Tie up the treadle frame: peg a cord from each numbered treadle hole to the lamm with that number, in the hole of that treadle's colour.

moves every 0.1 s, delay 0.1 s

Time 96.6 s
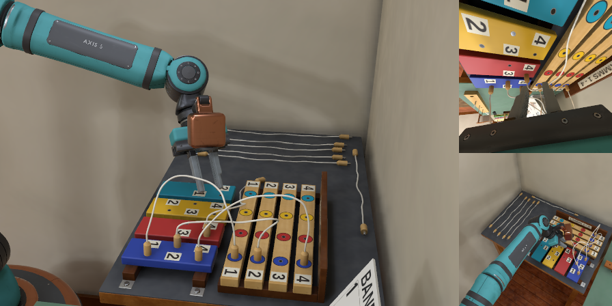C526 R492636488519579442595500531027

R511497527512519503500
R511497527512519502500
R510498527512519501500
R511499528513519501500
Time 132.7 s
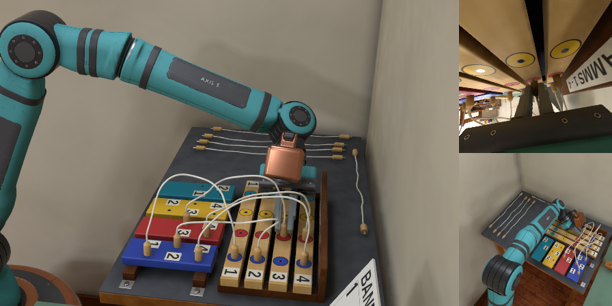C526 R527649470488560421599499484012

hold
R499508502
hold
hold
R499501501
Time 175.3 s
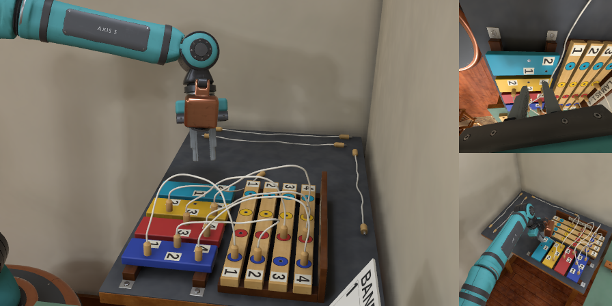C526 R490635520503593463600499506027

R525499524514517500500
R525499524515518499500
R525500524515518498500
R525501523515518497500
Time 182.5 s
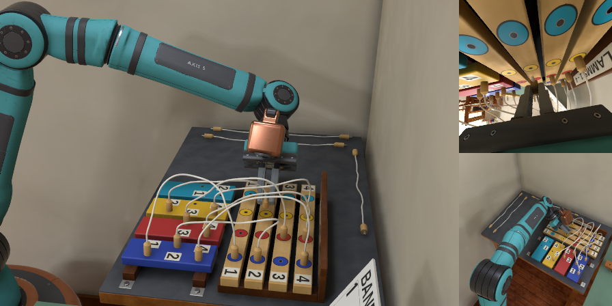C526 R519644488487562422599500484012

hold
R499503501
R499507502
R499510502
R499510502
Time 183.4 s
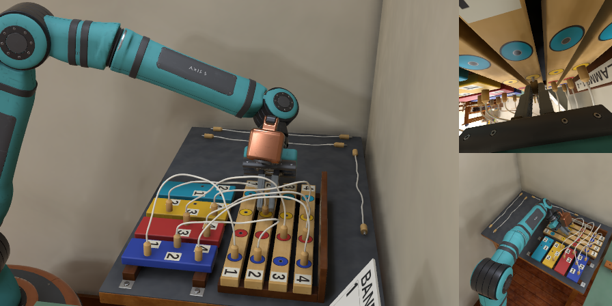C526 R519649489487562422599500484012

R499502503
R499502503
R499501505
R500501506
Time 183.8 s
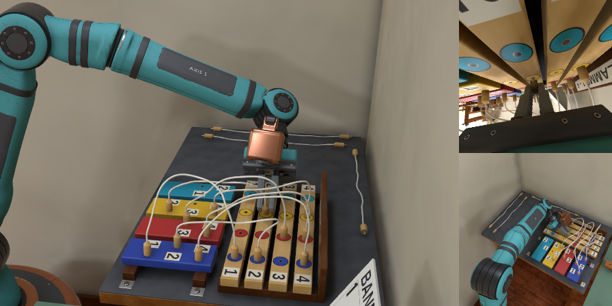C526 R519649489487561422599500483012

R500501508
R500501509
R500501509
R500501508
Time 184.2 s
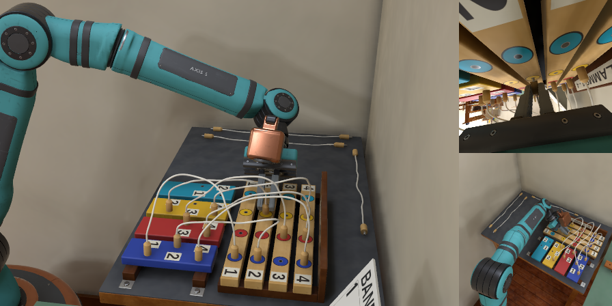C526 R520649490487560421599500484013

R499500504
R499500501
hold
hold
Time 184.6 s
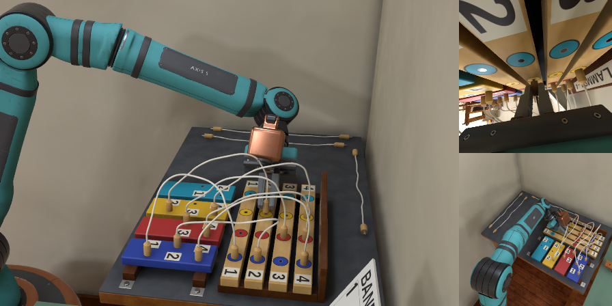C526 R520649492487561422599500484012

hold
hold
hold
R499503501
R499506501
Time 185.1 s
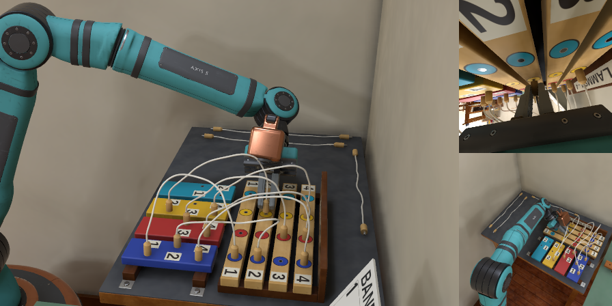C526 R520649492487561422599500484012

R499509501
R499511501
hold
R499510500502500500500
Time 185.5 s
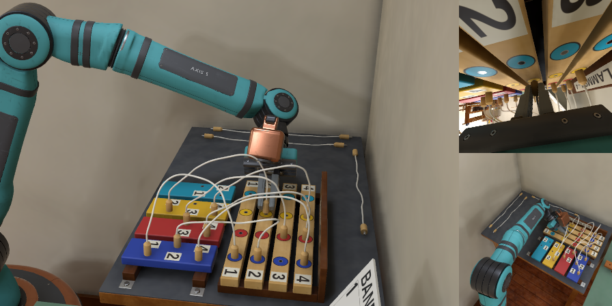C526 R520650492487560421599499484012

hold
hold
R499503500
R499500500502500500512
R499499500
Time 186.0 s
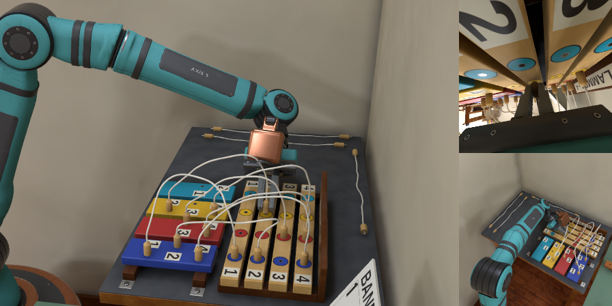C526 R520650492487561421599500484013

hold
hold
R498497501
R499496503
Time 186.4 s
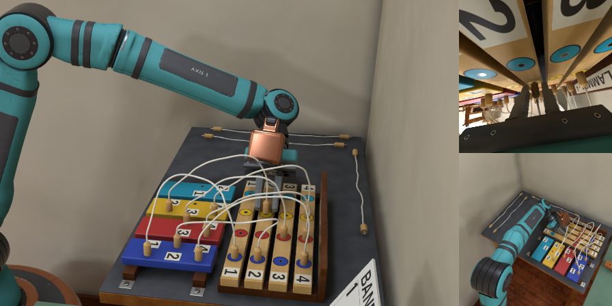C526 R520650492487562422599500484024

R500494504500500500476
hold
hold
R499497502
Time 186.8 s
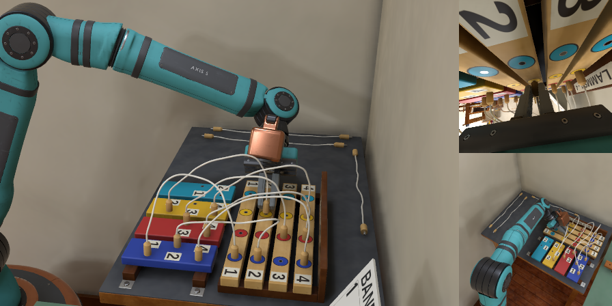C526 R520649492487562422599500483012

hold
R499497501503500499500
R499497501507500498500
R499498500510500498500
R499499499510500498500
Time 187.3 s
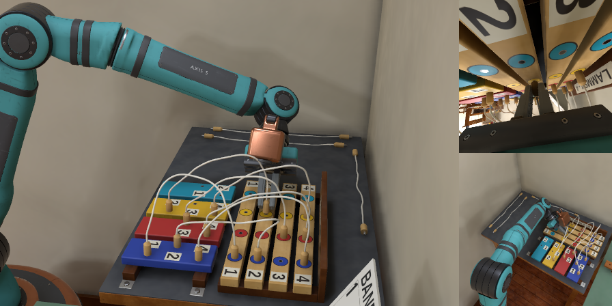C526 R520649492488566426599500483012

R499499499509500498500
R499499499509499498500
hold
hold
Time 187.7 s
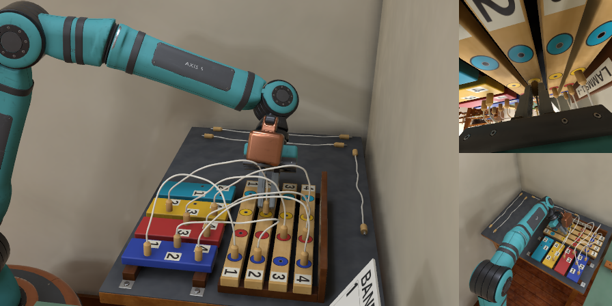C526 R520649492489574433599500483012

R499499500500500500500
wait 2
R499502500
R499505500
R499508500
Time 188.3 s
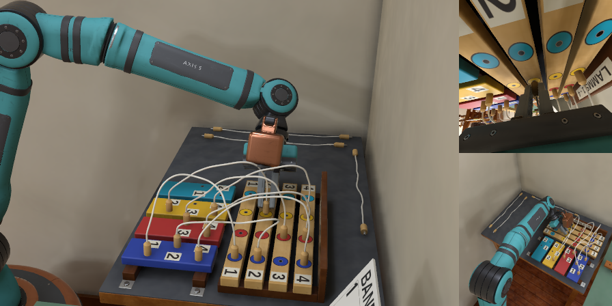C526 R520649492490575435599500484012

R499511500
hold
R499507500
hold
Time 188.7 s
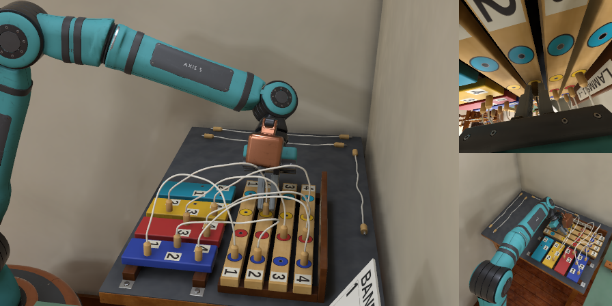C526 R520650492490574434599499484012

hold
R499502500
R499497500
R499496500
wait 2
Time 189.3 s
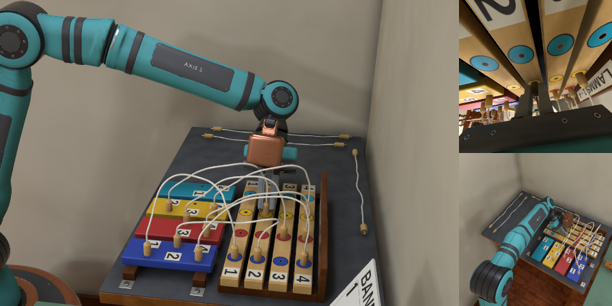C526 R520651492489575435599500484012

R499496501500500499510
R499496501500500500509
hold
hold
hold
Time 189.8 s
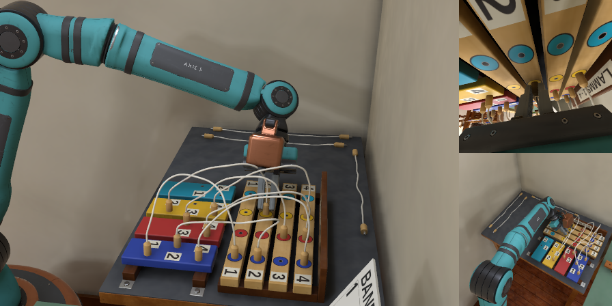C526 R520651492489576435599500484012

hold
hold
R499499500
R499492503500499499500
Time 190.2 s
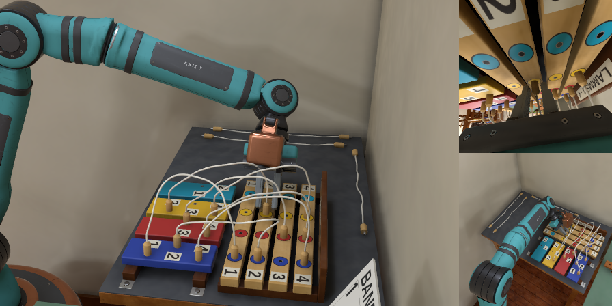C526 R520650492489575435599500484021

R499481509502497499500
R498470519504493499500
R495465531507488499500
R492468541509484500500
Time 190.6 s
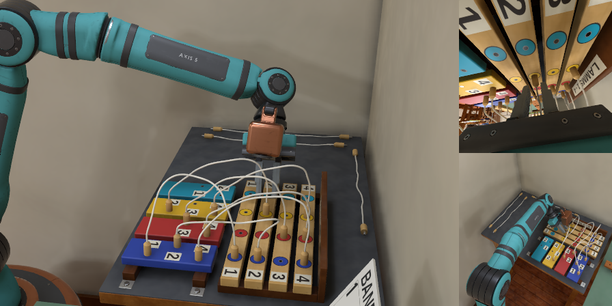C526 R520643496493577437599500489021

R488476547511481500500
R487485550511480501506
R486492552511480501500
R487495553511480502500
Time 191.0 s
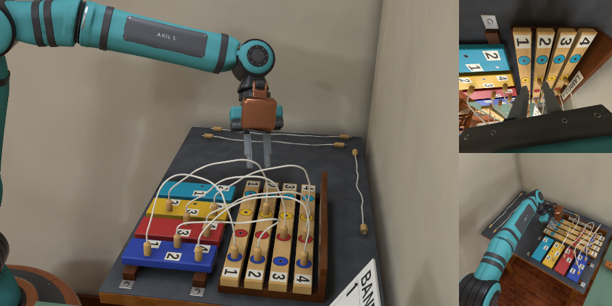C526 R516635515508586449599500515027

R486498553512481502500
R486499553512481503500
R485499553512480504500
R485499553511480505500
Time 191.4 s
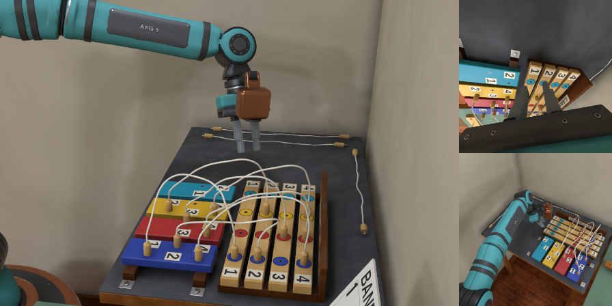C526 R511635534515592464592500539027

R485499553510480505500
R485499554510480506500
R486499554510480506500
R486499554510480507500
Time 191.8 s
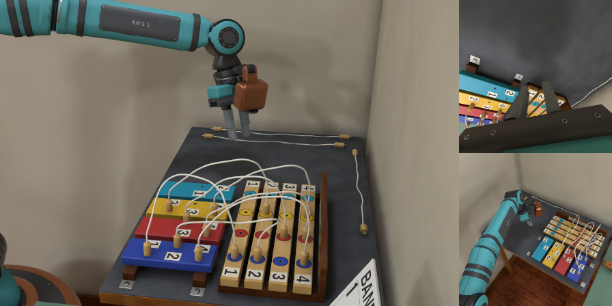C526 R507635551516596477582500558027

R486499553509481508500
R485500553509481509500
R485500553508480509500
R485500553508480509500
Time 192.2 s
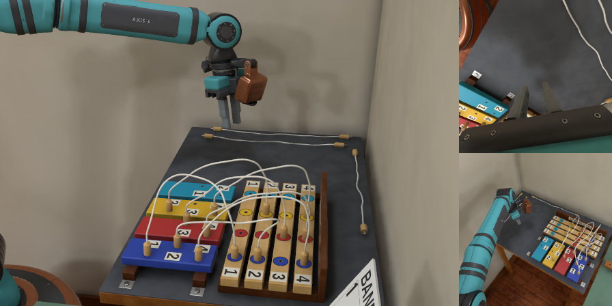C526 R502635572509599492563500578027

R486500553507480509500
R486501553506481510500
R486503552505480511500
R486508551505480511500
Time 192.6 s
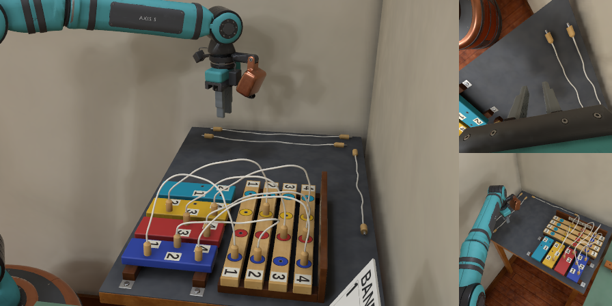C526 R497635591498600500542500591027

R486514548504481511500
R488519541504483510500
R492522529502487508500
R495519516502491506500
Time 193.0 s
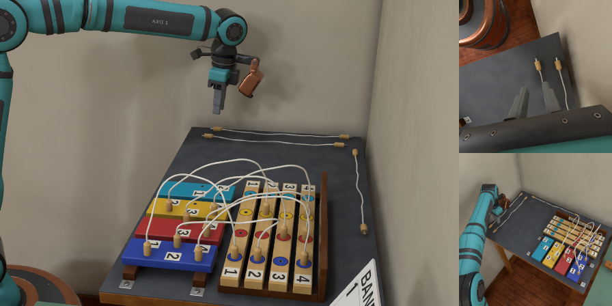C526 R493642607486599503521500598027

R497511506
hold
hold
hold
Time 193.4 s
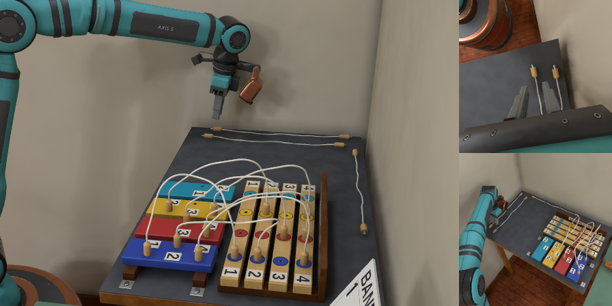C526 R493645608483598503517500599027

hold
hold
hold
R500499499
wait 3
R496507501
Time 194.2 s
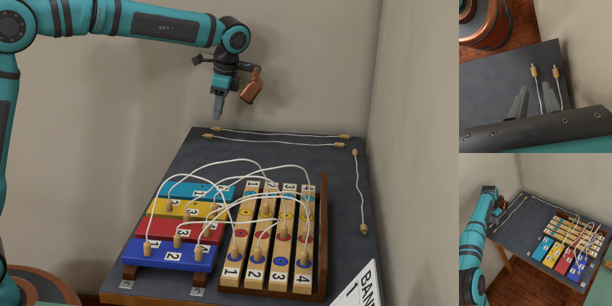C526 R493645608483598503517500598027

R492516501
R488525502
R488528502
R490527502
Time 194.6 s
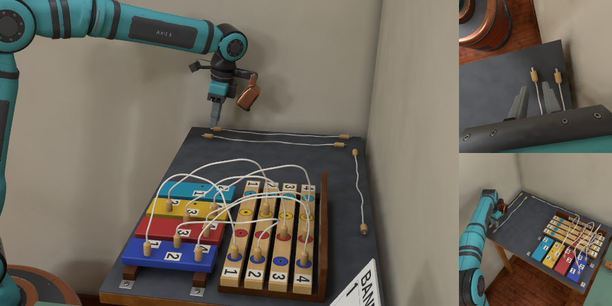C526 R490651609483598503517500598027

R493524501
R496518500
R497513499
R499507499
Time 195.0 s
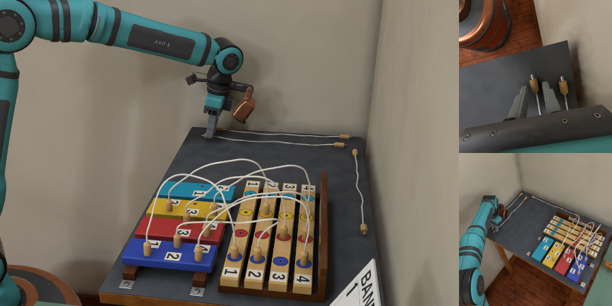C526 R488660609483598503517500598027

hold
hold
R499498500500499500473
hold
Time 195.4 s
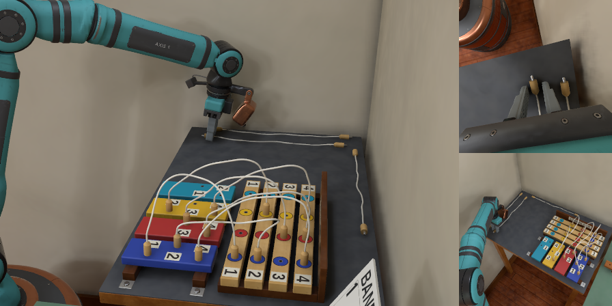C526 R488661609483598503517500598027

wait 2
R499498500
R499490500
R499481500
R499473499
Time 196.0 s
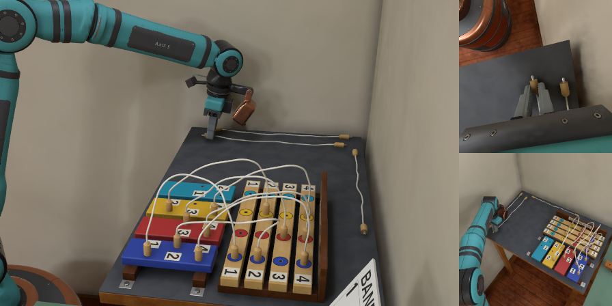C526 R488660609483598503516500599013

R499472499
R499480499
R500489500
hold
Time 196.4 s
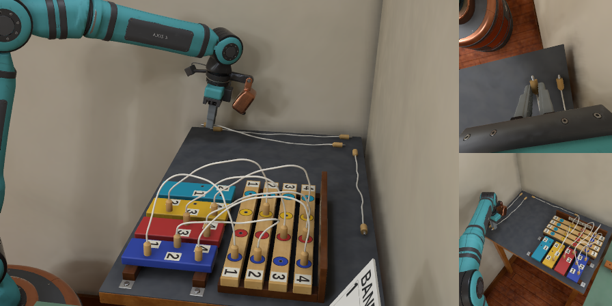C526 R488652609483599503516500599013

hold
hold
R498487497500502498500
R498474492499503495500
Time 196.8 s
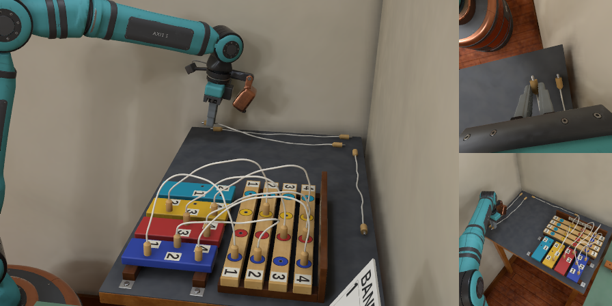C526 R488651609483599503517500599013

R498461481498506491500
R498457469497508487500
R498461457496510485500
R497468448495511483500
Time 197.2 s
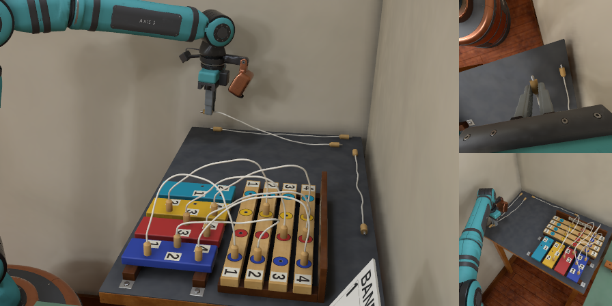C526 R488637599497600501526500597013

R497480441495511483500
R497488437494511483500
R497495435493511484500
R497497435492511484500
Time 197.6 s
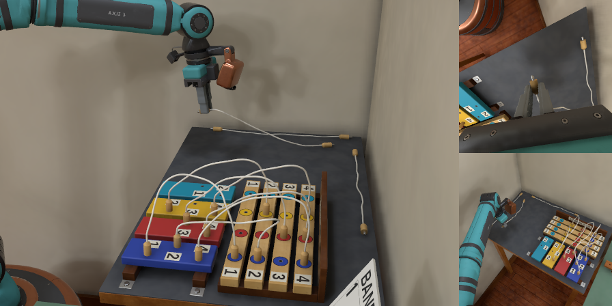C526 R487631578517598493539499592013

R497499434492511485500
R496499434492510485500
R496499433491511485500
R496499433491511485500
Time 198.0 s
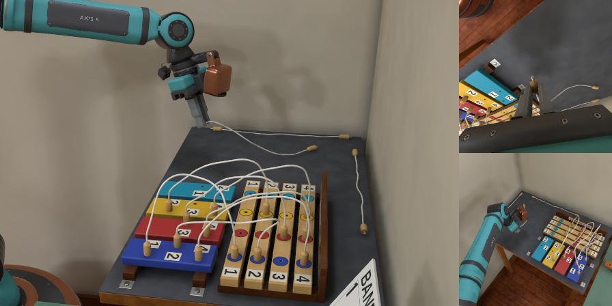C526 R486631557531594483549499587013

R496499434490511485500
R497499434489511486500
R496499433489511486500
R496500433488511486500
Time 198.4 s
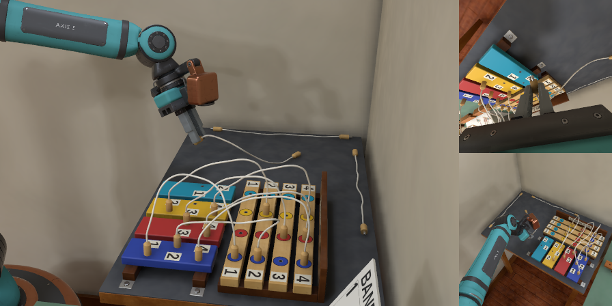C526 R484631533543584467561500579013

R496501433488511486500
R497504435488511487500
R500515444489510489500
R503526455490509491500
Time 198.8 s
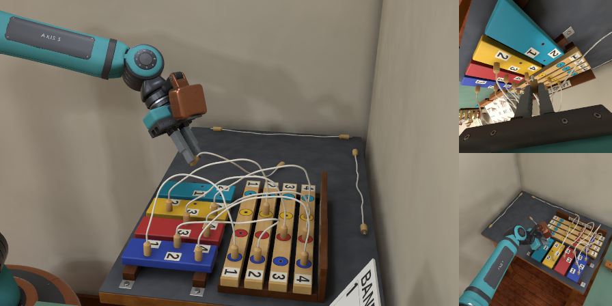C526 R483633507551569449572499570013

R505532471492506494500
R505529484494504496500
R503518493
R501508498499501499500
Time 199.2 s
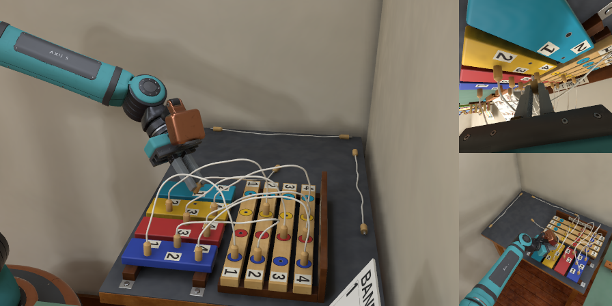C526 R485643500552562441576500565013

hold
hold
hold
R499499500
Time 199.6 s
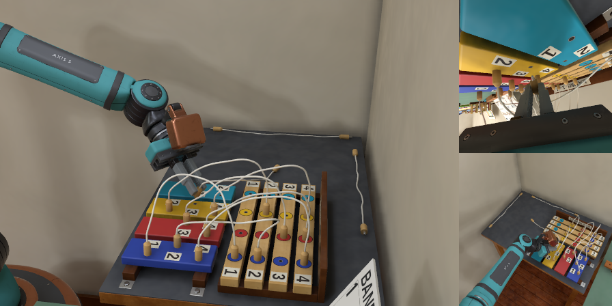C526 R485644500551561440576500565013

R499500500
R498504501
R498508501
R498510501
R499509501
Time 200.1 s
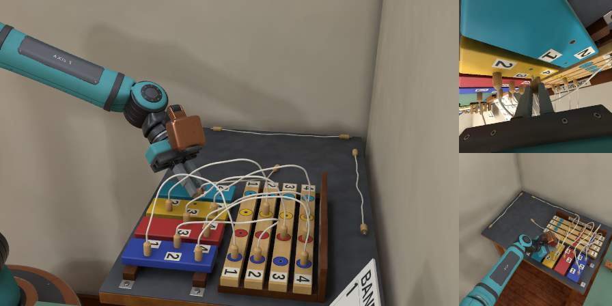C526 R485645500551561440576500565013

R500506500
R500504499
R499502499
R498503501
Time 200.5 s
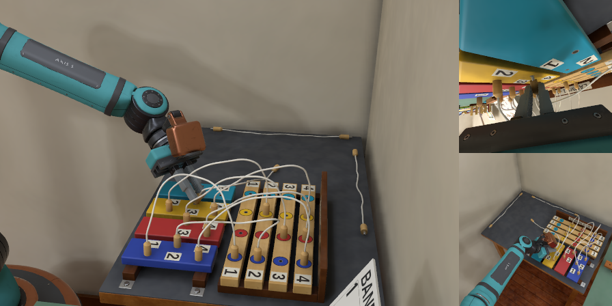C526 R485648500552561440576500565013

R497503502
R497502502
R496502503
R495501504
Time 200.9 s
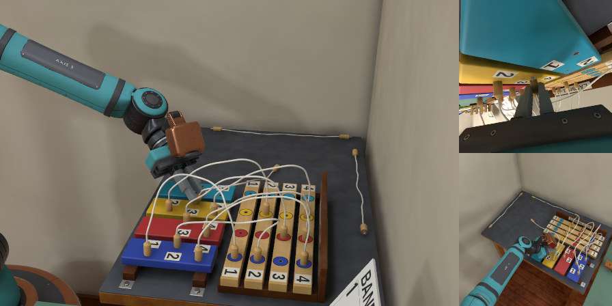C526 R485648500552560440576500565013

R494501506
R493501506
R493501507
R493501506
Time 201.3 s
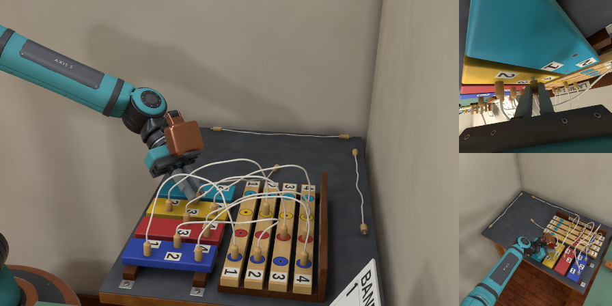C526 R484648501552560439576500565013

R496500504
R498500501
hold
hold
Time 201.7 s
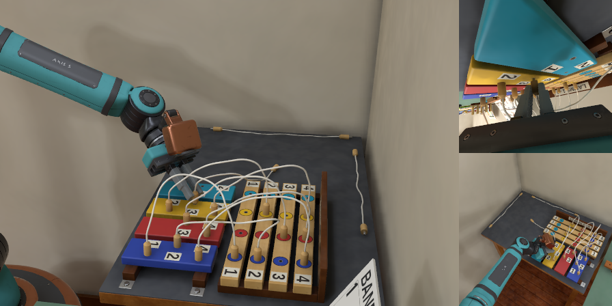C526 R483648502552561440576500565013

R499504500
R499507500
R498510500
R499512500
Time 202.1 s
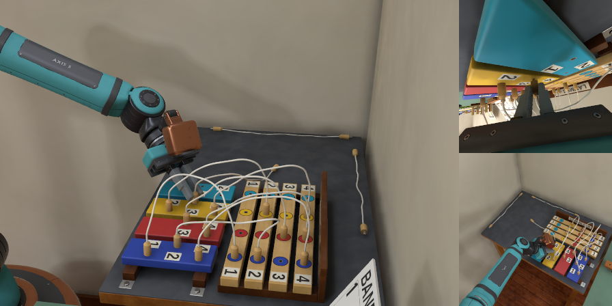C526 R483649502552561440576500565013

hold
R499508500
hold
hold
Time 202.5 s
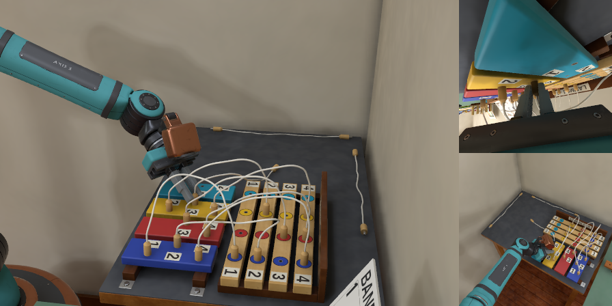C526 R483650502552560439576500565013

R499502499
R499498500
R499497500
hold
hold
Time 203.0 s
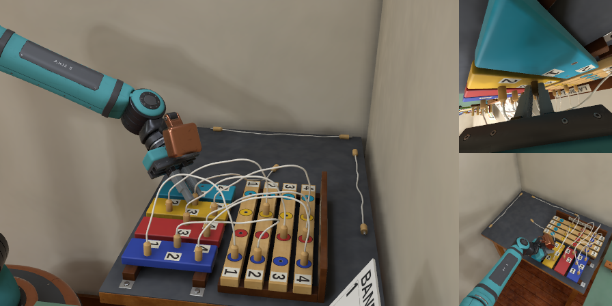C526 R483650502551562440576500565013

R499497500500500500510
R499497500500500500508
hold
hold
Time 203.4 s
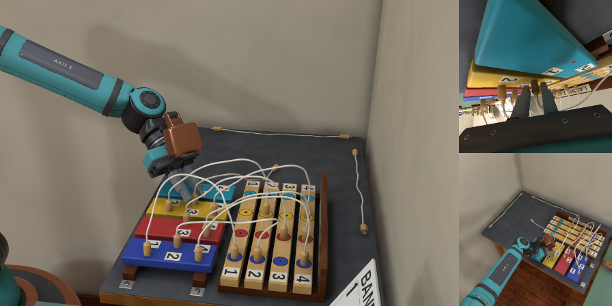C526 R483650502551562440576500565021

R498497501
R495488504501502501500
R492478509503505502500
R496471515506510505500
R503471520509513507500
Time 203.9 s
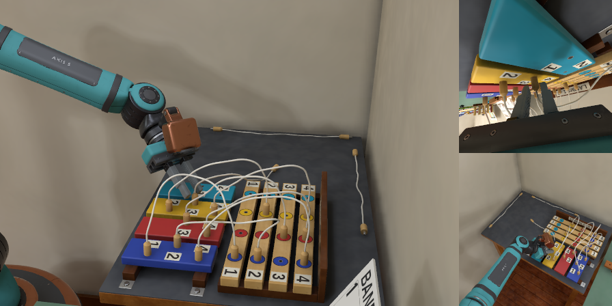C526 R481645504548564440578500562021

R513477523512515508500
R518482524513516508506
R521488524513516507500
R523491524513516506500
